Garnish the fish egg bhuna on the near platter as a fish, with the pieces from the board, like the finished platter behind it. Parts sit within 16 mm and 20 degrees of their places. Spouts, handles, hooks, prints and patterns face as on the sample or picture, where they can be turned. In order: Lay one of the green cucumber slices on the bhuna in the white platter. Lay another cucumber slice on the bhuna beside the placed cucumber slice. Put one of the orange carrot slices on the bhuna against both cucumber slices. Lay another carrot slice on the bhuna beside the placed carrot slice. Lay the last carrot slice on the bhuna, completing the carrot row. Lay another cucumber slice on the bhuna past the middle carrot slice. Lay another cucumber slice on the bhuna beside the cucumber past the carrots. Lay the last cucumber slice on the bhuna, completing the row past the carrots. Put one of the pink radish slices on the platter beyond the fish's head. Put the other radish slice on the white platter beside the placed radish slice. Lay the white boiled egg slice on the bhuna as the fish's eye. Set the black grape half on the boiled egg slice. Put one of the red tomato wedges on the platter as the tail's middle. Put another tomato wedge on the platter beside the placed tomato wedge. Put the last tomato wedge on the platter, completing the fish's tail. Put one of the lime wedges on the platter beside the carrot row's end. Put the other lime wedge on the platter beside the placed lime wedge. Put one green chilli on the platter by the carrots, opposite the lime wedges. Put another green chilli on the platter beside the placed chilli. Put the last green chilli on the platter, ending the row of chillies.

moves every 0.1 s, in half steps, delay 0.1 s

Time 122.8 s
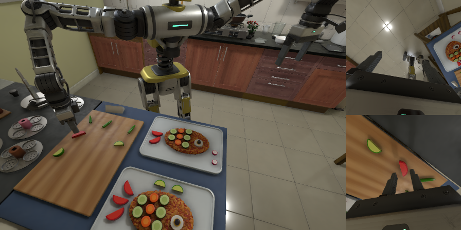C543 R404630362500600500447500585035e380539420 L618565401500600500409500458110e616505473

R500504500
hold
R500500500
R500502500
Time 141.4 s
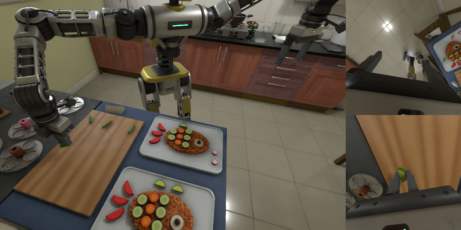C543 R408626341500600500597500477019e385543403 L618565401500600500409500458110e616504473

R604500530502466500500
R604500530500466500500
R606502529500468500500
R606500529500468500500
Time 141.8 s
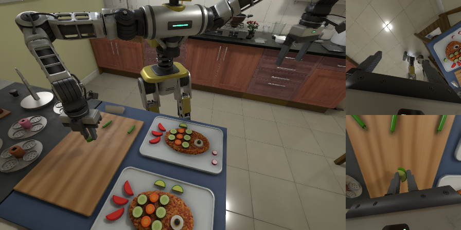C543 R431625347499600500600501502019e387546399 L618565401500600500409500458110e616504473

R604500528502466500500
R602500528502466498500e536530447
R604500530500468498500e544528444
R604500530500468500500
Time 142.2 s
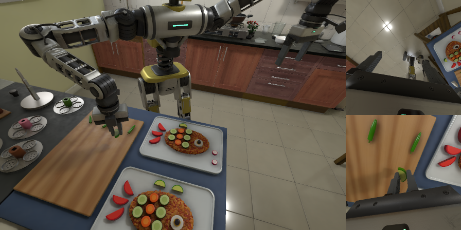C543 R453625353500600500596500527019e393553388 L618566401500600500409500458110e616504473

R604502530502466500500
R604500528500466498500
R604500530500468498500
R604500530500468500500
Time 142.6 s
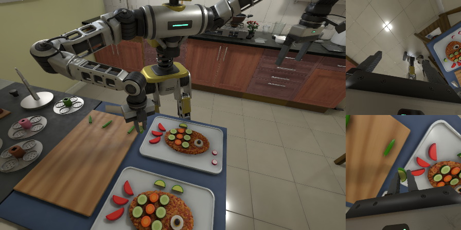C543 R476625359500600500587500550019e407560375 L618565401500600500409500458110e616504473

R604500530500466500500e595524450
R604500530500466500500
R602500530500468500500
R602500530500468498500
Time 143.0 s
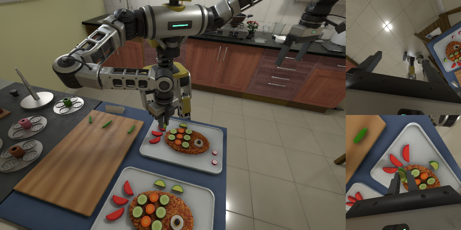C543 R499625366500600500572500570019e427566365 L618566401500600500409500458110e616504473

R602502530500466498500
R602506528500466500500
R594518525500468500500
R579532523500468498500
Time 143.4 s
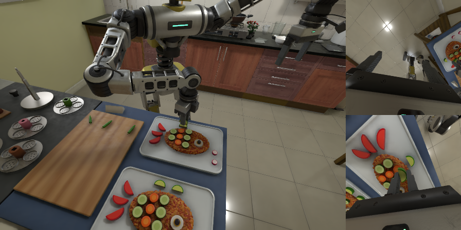C543 R521626372500600500552500586019e450570361 L618565401500600500409500458110e616504473

R556544517500466498500
R533548510500468500500
R517544504500480500500
R504536502
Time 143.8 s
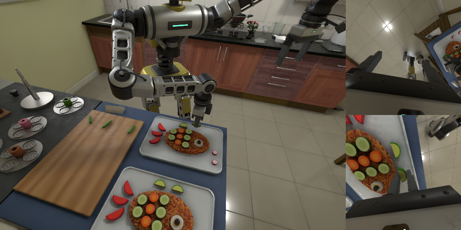C543 R534634376499600500529500596019e464574363 L618565401500600500409500458110e616504473

R500524500
R500516500500502498505
hold
R498502500500500500500
